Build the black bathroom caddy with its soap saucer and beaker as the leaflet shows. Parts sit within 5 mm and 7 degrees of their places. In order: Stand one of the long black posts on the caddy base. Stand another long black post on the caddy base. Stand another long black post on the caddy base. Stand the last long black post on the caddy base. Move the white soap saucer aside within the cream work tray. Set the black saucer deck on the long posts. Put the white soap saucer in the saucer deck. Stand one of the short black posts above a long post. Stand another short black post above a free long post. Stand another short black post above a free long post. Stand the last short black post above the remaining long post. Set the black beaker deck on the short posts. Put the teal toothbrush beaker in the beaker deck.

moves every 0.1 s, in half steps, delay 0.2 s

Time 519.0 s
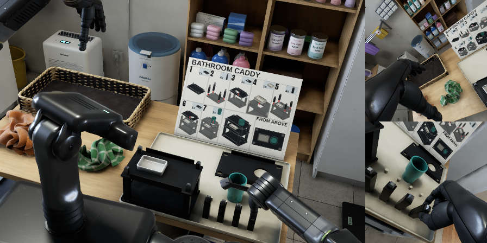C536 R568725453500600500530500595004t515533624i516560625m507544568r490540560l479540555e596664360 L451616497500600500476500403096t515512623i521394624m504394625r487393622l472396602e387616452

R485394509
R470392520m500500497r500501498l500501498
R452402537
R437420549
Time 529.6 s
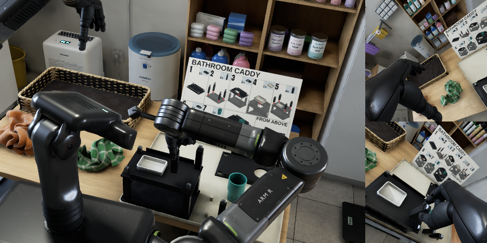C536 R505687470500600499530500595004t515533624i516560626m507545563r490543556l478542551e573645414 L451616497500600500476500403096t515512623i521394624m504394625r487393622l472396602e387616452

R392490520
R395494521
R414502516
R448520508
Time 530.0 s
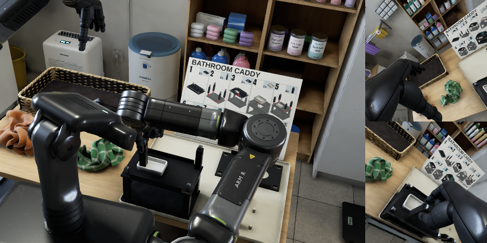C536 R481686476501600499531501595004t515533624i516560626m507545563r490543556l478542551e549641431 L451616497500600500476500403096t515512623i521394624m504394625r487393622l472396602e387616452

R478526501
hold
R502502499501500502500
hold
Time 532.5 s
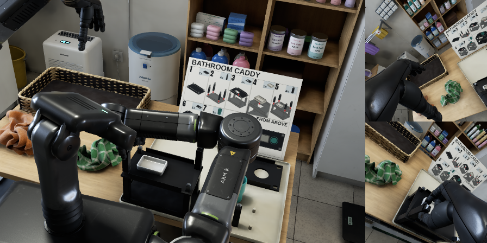C536 R474696477500600502532498595004t516533624i516560626m507545563r490543556l478542551e543646435 L451616497500600500476500403096t515512623i521394624m504394625r487393622l472396602e387616452

R502510499
R500508497
R502508496
hold
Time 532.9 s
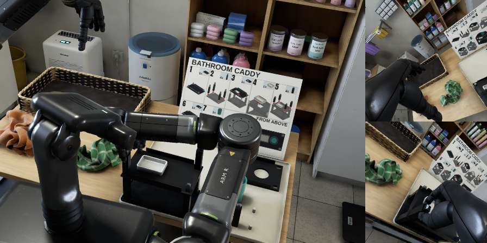C536 R474699477500600502532498595004t516533624i516560626m507545563r490543556l478542551e543647435 L451616497500600500476500403096t515512623i521394624m504394625r487393622l472396602e387617452

hold
Rt507537482i509461477
R500500497t503518494i503481493
R500498497t499500500i500501500
Rt500499500
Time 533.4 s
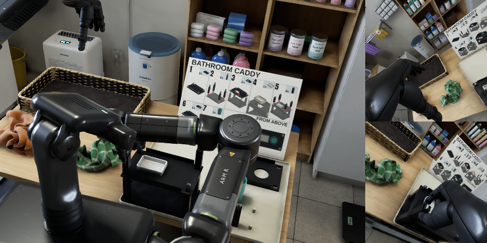C536 R474699477500600503532498595004t516533624i516560626m507545563r490543556l478542551e543647435 L451616497500600500476500403096t515512623i521394624m504394625r487393622l472396602e387617452

R502496496t500499500i500501500
R503492498t500498500i500501500
R502470499t500497499i499503499
R506450498t500492499i499509499m500498503r500498504l500498504
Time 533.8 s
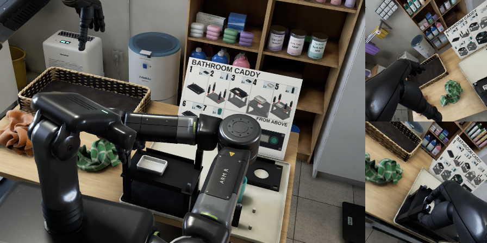C536 R474699477500600502532498595009t515530624i515563626m507545563r490543556l478542551e543647435 L451616497500600500476500403096t515512623i521394624m504394625r487393622l472396602e387617452

R533448490t500492500i500509499m500497505r500499504l500499503
R564466481i500506500m499499507r500498507l501498505
R593492476m499500506l500500503e587500456
R604518475m500501506r500500503l500500503e594514448
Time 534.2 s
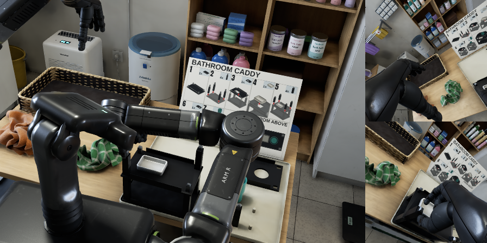C536 R478691476500600502532498595019t515523624i515571625m507542567r490541560l478541554e549643432 L450616497501600500476500403096t515512623i521394624m504394625r487393622l472396602e387617452

R610532473m500500502r500500502l500500502e595522440
R608534473497498500500m500500502r500500502e591526432
R610532473t500501500m500501502l500500501
R608534473r500500501l500500501
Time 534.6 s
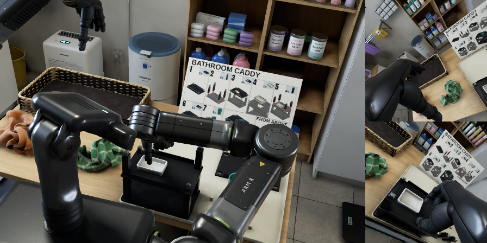C536 R496694472500600502532498595022t515521624i515572625m506543573r490541564l478540557e564646423 L451616497500600500476500403096t515512623i521394624m504394625r487393622l472396602e387616452

R608532473
R608532473l501499501
R609532474e560528398
R604534475497498500500e549522399
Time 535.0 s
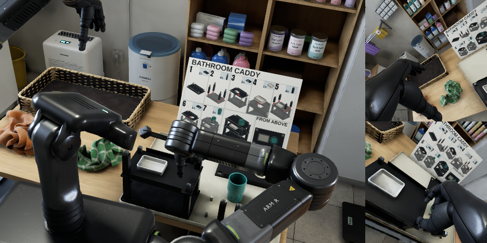C536 R521702466500600501531499595021t515522624i515572625m506544574r490540566l478540559e585654401 L451616497500600500476500403096t515512623i521394624m504394625r487393622l472396602e387616452

R593542476e539526407
R578552480e525526425
R549556485
R522548493
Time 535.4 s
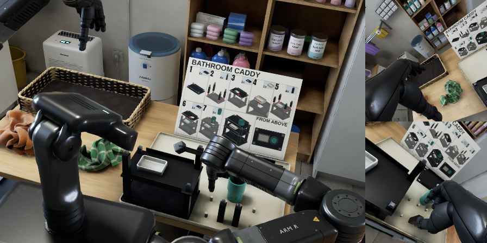C536 R539708462500600500530500595021t515522624i515572625m506544574r490540566l479539559e592658386 L451616497500600500476500403096t515512623i521394624m504394625r487393622l472396602e387616452

R506530498
hold
R497498500
hold
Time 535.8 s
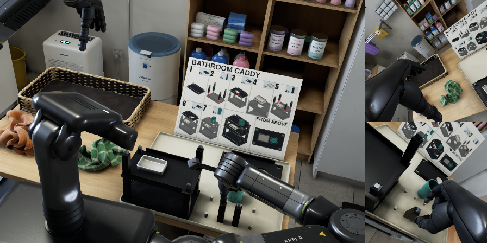C536 R547718460500600500530500595021t515522624i515572625m506544574r490540566l479539559e594662379 L451616497500600500476500403096t515512623i521394624m504394625r487393622l472396602e387616452

hold
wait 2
R496496501
hold
R496496501
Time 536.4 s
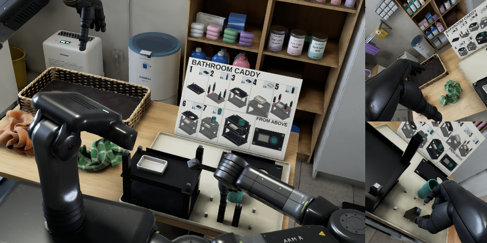C536 R546718460500600500530500595021t515522624i515572625m506544574r490540566l479539559e594662380 L451616497500600500476500403096t515512623i521394624m504394625r487393622l472396602e387616452

hold
hold
hold
R499518498
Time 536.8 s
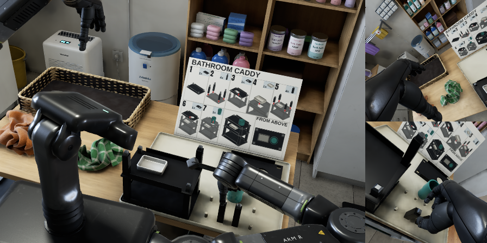C536 R546718460500600500530500595021t515522624i515572625m506544574r490540566l479539559e594662380 L451616497500600500476500403096t515512623i521394624m504394625r487393622l472396602e387616452

R499540498500498500500
R498550497
R499542498
R499526498
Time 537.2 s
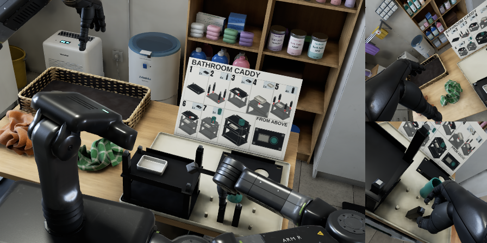C536 R546725460500600500530500596021t515522624i515572625m506544574r490540566l479539559e594664380 L451616497500600500476500403096t515512623i521394624m504394625r487393622l472396602e387616452

hold
hold
hold
Rt500504500i500495500
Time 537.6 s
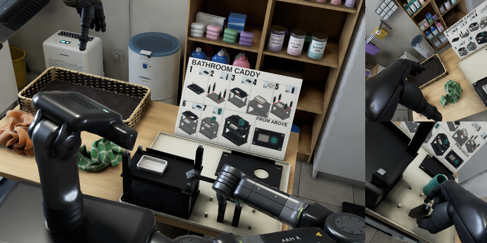C536 R546728460500600500529500596021t515522624i515572625m506544574r490540566l479539559e593666381 L451616497500600500476500403096t515512623i521394624m504394625r487393622l472396602e387616452

hold
Rt500504500i500495500
Rt500504500i500495500
Ri500495500
Rt500504500i501494500
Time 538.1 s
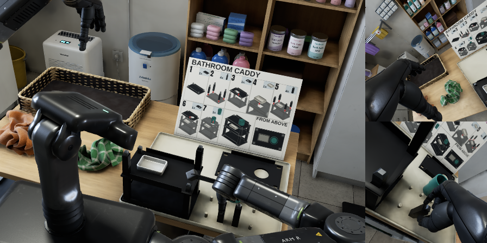C536 R546728460500600500529500596013t515527624i515567626m506544575r490540566l479539559e593666381 L451616497500600500476500403096t515512623i521394624m504394625r487393622l472396602e387616452

Rt500504500i501494500
Rt500504500i501494500
Rt500506498i501492497m500500499
Rt502523492i504477490m500500497r500500498l500500498
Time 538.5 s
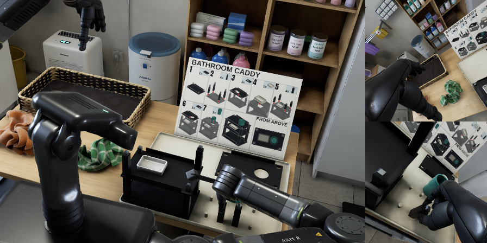C536 R546728460500600500529500596008t515530625i516561626m506544575r490540566l479539559e593666381 L451616497500600500476500403096t515512623i521394624m504394625r487393622l472396602e387616452

Rt505537482i507465480r500500497
Rt506541478i506462476m500500497l501500497
Rt508541478i505461475m500500497r500500497
Ri507461476m500500497r500500497l501501498
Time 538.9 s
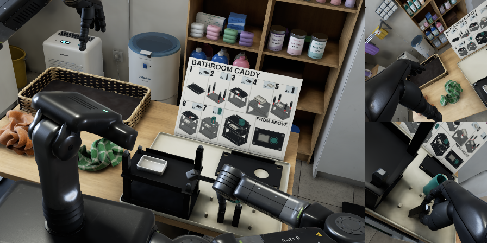C536 R546728460500600500529500596004t513532624i518559625m506544572r490540563l479539557e593666381 L451616497500600500476500403096t515512623i521394624m504394625r487393622l472396602e387616452

R498484497m500500497r500500497l500500498
R498462497m500500497r500500497l500500498
R496432498e502470496
R492408499m500500497r500501497l500501498
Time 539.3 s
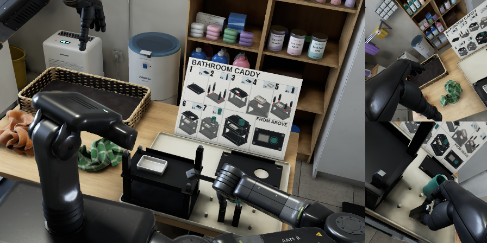C536 R546725460500600500529500596004t513533624i516559625m507544568r490540560l479539554e594665380 L451616497500600500476500403096t515512623i521394624m504394625r487393622l472396602e387616452

R480392500500502500500
R463392501t509540478m500500497l500501498
R441402502m500501498r499501499l500501499
R424412503e472452565
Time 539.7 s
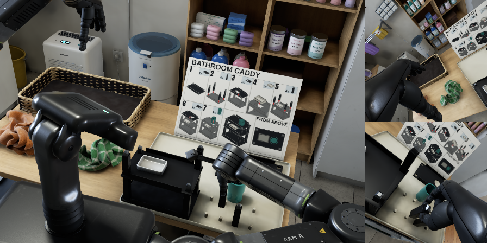C536 R543706461500600500530500595004t513533623i516559625m507544564r491541557l479540552e593657382 L451616497500600500476500403096t515512623i521394624m504394625r487393622l472396602e387616452

R414424503500502500500e463448574
R410434504t509540479r500502499l500501499e456448577
R421456503
R446490502
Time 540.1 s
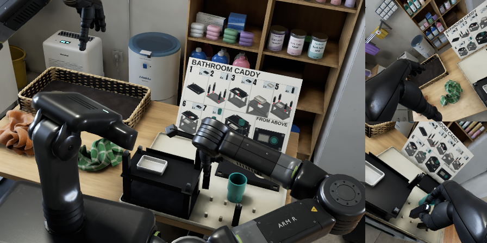C536 R526690461500600500531500595004t514533623i516560625m507545563r490542556l478541551e586648396 L451616497500600500476500403096t515512623i521394624m504394625r487393622l472396602e387616452

R473510501
R492510499
R499502498500500500500
hold
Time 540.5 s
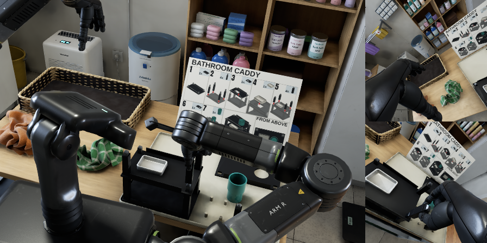C536 R519690462500600500531500595005t515533624i516559625m507545563r490543556l478542551e582646402 L451616497500600500476500403096t515512623i521394624m504394625r487393622l472396602e387616452

Rt509540478
hold
R499502498502506499500
R500506497503510500500
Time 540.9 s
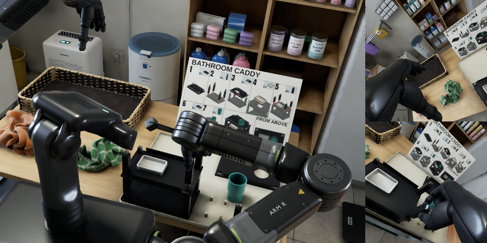C536 R519690462500600500531500595005t518533624i516559625m507545563r490543556l478542551e582646403 L451616497500600500476500403096t515512623i521394624m504394625r487393622l472396602e387616452

R499510496503512500500
R499510496501508502500t501539479
R499510496
R500510497
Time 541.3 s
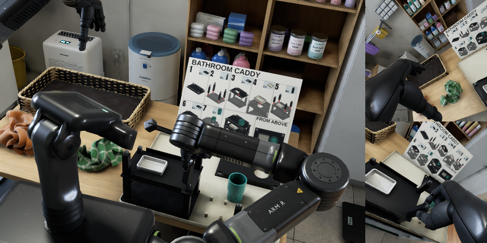C536 R519692462500600501538499593004t522533623i516559625m507545563r490543556l478542551e582647404 L451616497500600500476500403096t515512623i521394624m504394625r487393622l472396602e387616452

R500514497
R500518497t499539479
R502498499500500500500
Rt498538480
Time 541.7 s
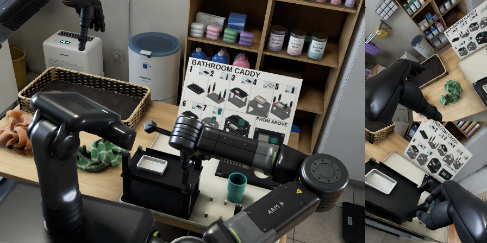C536 R519693462499600502538498593004t522534623i516560625m507545563r490543556l478542551e582647404 L451616497500600500476500403096t515512623i521394624m504394625r487393622l472396602e387616452

hold
hold
hold
Rt498538480i509460475
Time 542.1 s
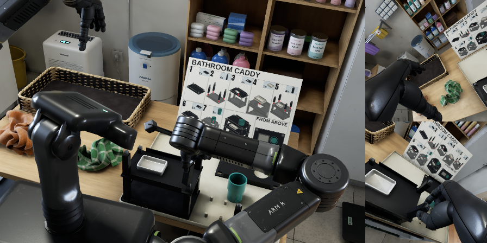C536 R519692462499600502538498593004t521533623i516560625m507545563r490543556l478542551e582647404 L451616497500600500476500403096t515512623i521394624m504394625r487393622l472396602e387616452

R500498497499500498500
R500490497
R500484497
R498484497
